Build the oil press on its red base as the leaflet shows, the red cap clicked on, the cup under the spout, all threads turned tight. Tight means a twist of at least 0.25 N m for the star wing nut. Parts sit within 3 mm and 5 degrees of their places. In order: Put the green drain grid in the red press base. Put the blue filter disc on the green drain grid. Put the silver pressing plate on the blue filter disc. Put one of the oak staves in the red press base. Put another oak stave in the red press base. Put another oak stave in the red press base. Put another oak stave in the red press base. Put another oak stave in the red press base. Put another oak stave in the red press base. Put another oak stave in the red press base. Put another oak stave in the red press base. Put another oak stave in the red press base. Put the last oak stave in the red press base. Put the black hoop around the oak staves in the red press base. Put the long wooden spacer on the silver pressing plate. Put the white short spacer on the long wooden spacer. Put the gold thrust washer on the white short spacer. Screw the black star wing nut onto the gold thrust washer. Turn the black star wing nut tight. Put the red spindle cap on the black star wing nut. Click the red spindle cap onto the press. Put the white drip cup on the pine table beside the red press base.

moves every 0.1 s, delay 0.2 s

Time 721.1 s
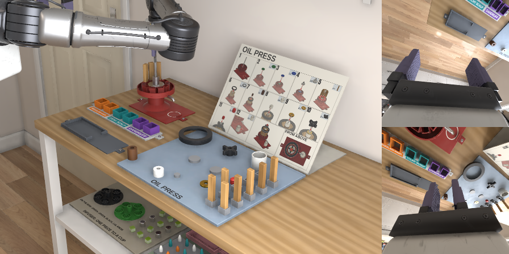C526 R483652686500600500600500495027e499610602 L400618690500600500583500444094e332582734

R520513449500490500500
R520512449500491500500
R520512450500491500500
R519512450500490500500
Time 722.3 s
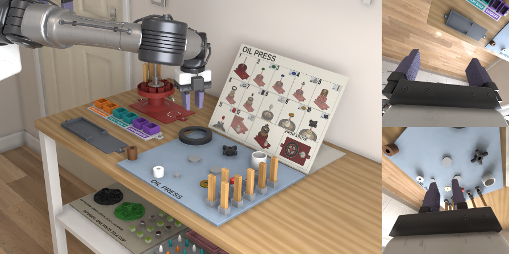C526 R509668619500600500592500538027e487591544 L400618690500600500583500444094e332582734

R520512450500490500500e485488480
R519512450500490500500
R520512449500490499500
R520512450499491499500
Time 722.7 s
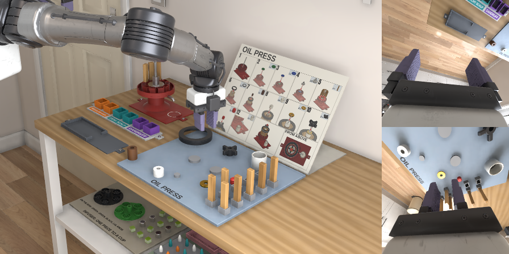C526 R518673597499600501585500552027e481586535 L400618691500600500583500444094e332582734

R518512454499491500500
R515513460500492500500
R510514473500494500500
R505513487500495500500
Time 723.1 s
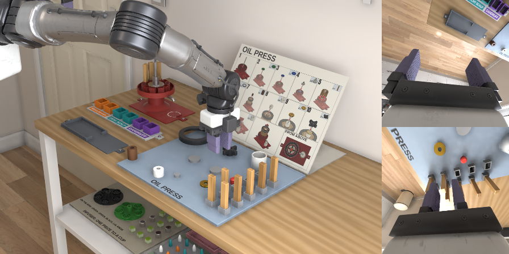C526 R526679576500600500577500563027e478583532 L400618690500600500583500444094e332582734

R502508496
R501503499
hold
hold
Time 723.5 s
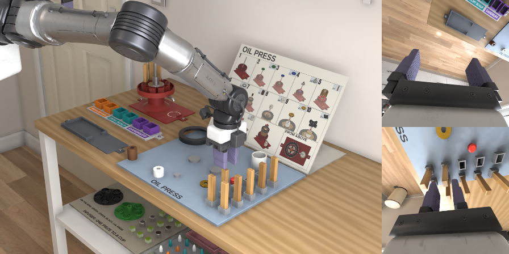C526 R528683571499600500574500568027e478585533 L400618691500600500583500444094e332582734

R500506500
R499512500
R499514500500501500500
R499512500
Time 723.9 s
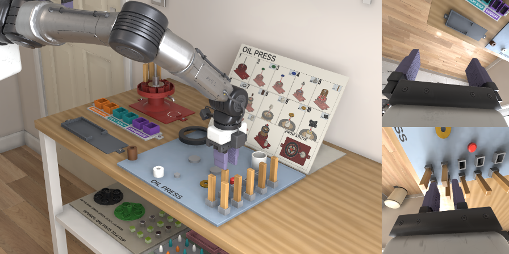C526 R528685570500600500574500568027e479585534 L400618690500600500583500444094e332582734

R500507500
hold
hold
R500500500500500500473
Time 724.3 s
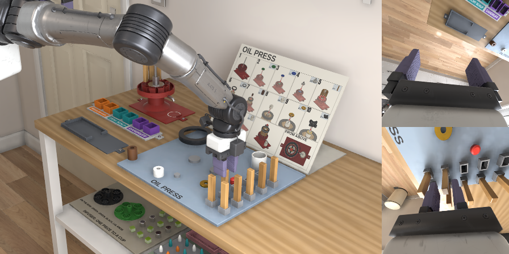C526 R528689570500600500574500567027e481587535 L400618690500600500583500444094e332582734

hold
hold
hold
hold
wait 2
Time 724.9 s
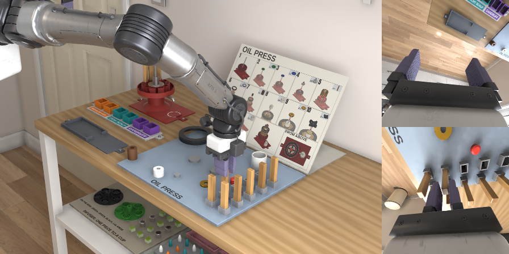C526 R528689570500600500574500567012e481587535 L400618690500600500583500444094e332582734

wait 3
R500492500
R500483501
R498473506500502500500
R494467515500504500500e490491490
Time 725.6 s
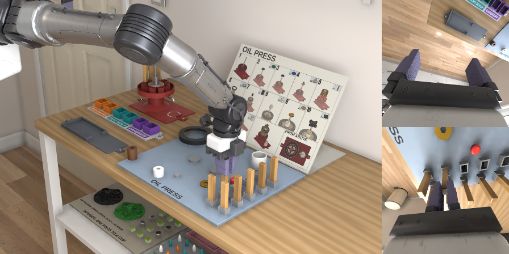C526 R528687571500600500574500567011e479585534 L400618691500600500583500444094e332582734

R488472529500505500500e494495494
R483481541500505500500
R480486548500505500500
R480487548500505500500
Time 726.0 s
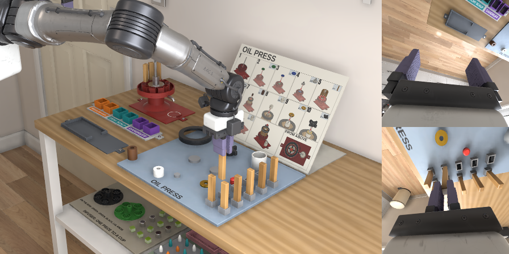C526 R524675579500600500578500562011e477583532 L400618690500600500583500444094e332582734

R480487548500505501500
R480487548500505501500
R480487548500505500500
R481487548500505500500
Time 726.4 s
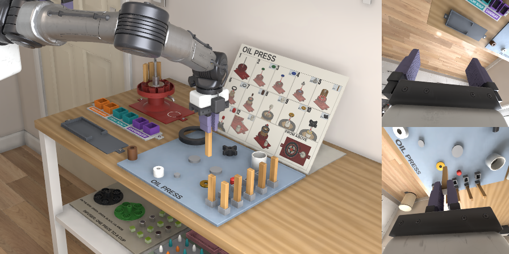C526 R516669600500600500583500556011e482586537 L400618690500600500583500444094e332582734

R481487548501505500500
R481487548501505500500
R480487548500505501500
R480487548500505501500
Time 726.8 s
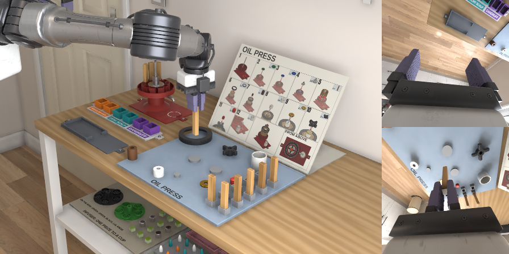C526 R507663621500600500587500550011e489593547 L400618691500600500583500444094e332582734

R480487548500505500500
R480487548500505500500
R481487548500505500500
R481487547500505500500e511513546
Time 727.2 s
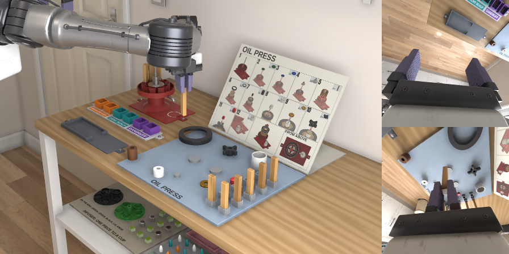C526 R498657642500600500590500543011e496602564 L400618690500600500583500444094e332582734

R480487548500505500500e508512549
R481486548501505500500e505511550
R480488548501505500500e502510551
R480488547500505500500e500507551
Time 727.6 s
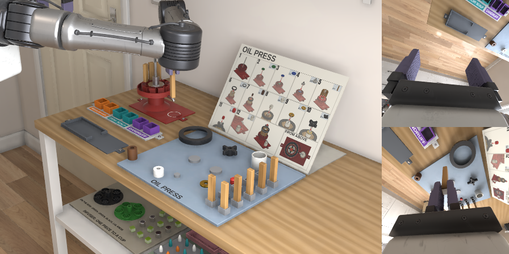C526 R490651663500600500593500536011e499608585 L400617690500600500583500444094e332582734

R480488547500505500500
R481489548500505500500
R480491549500505500500
R480493549500505500500
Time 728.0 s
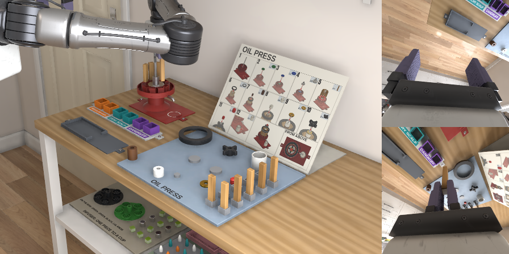C526 R481646684500600500596500528011e498610607 L400618690500600500583500444094e332582734

R480495549501505500500
R480497549501505500500
R479500549500505500500
R480505547500505500500
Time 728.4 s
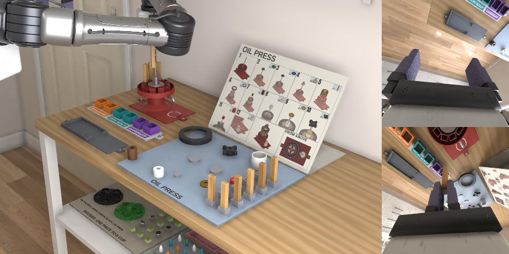C526 R472643705499600500598501521011e491611630 L400618690500600500583500444094e332582734

R486521535501505499500
R492538521501504499500e487514515
R497546508e493517504
R500543501500501500500
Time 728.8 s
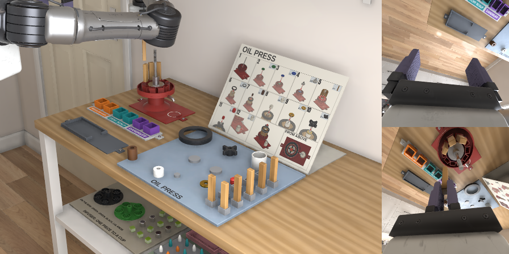C526 R465649723500600500599500513011e483614644 L400617691500600501583501444094e332582734

R501532499
R500521499
R500510500
hold
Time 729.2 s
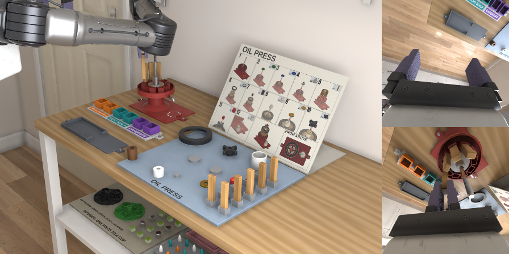C526 R465665724500600500599500512011e481620644 L400618690500600500583500444094e332582734

hold
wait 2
R500500500
R500502499500500501500
R500504499
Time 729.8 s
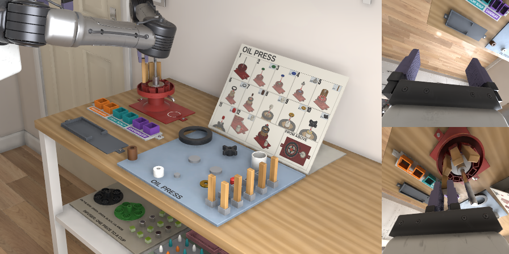C526 R464667724500600500599500512011e481621644 L400618690500600500583500444094e332582734

R501505499
R500505500
R500506500
R500506500
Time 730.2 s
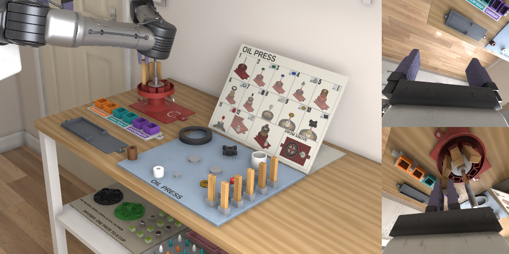C526 R465668724499600500599501512011e481622643 L400618690500600500583500444094e332582734

R500506500
R500504500
R500502500
hold
